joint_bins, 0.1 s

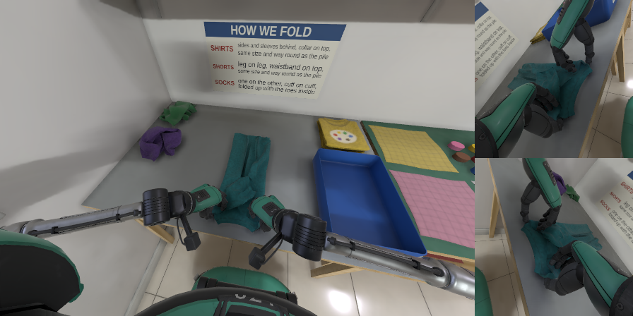R joints 40 49 -80 136 11 -64 51, 310 -18 17, 5 3 -100, 79 62 6, 27, tips 15 24 125, 21 67 126, 4 67 125, -13 67 122, -28 69 109. L joints 17 70 -52 139 23 -46 35, 320 121 16, 5 -4 -100, -77 64 -6, 27, tips 15 -26 124, 21 -68 126, 4 -68 125, -12 -67 121, -27 -69 109. Torso joints 253. Base. Head 9 43. Camera 130 12 522, 64 11 -76, 15 -99 -2

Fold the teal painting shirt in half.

128 128 128 128 128 128 128 41 128 129 128 128 126 128 128 127 128 128 127 128 128 127 128 128 128 128 128 128 128 128 50 128 128 128 128 129 128 128 128 128 128 130 128 128 129 128 128 128 128 128 128 128
